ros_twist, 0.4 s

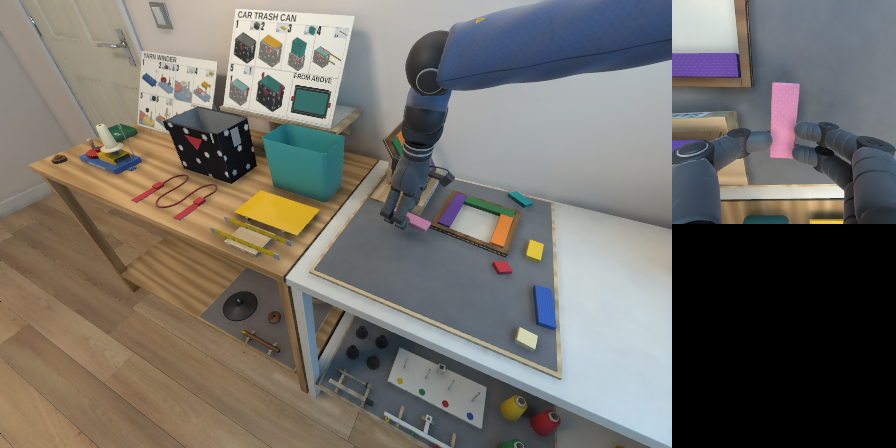R 720 65 61, 8 2 -100, -95 29 -7, 23, tips 0 -25 159, 15 21 160, -15 21 160. Base. Camera 135 26 529, 70 26 -66, 35 -94 0

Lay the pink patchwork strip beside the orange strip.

twist: {linear: {x: 0.069, y: -0.240, z: 0.003}, angular: {x: -0.05, y: 0.12, z: 0.08}}
gripper: {position: 0.008}
thumb: {thumb_x: 0.000, thumb_y: 0.003, thumb_z: -0.002}
index: {index_x: 0.000, index_y: -0.003, index_z: -0.002}
middle: {middle_x: 0.000, middle_y: -0.003, middle_z: 0.000}
cmd_vel: {linear: {x: 0.000, y: 0.000}, angular: {z: 0.000}}
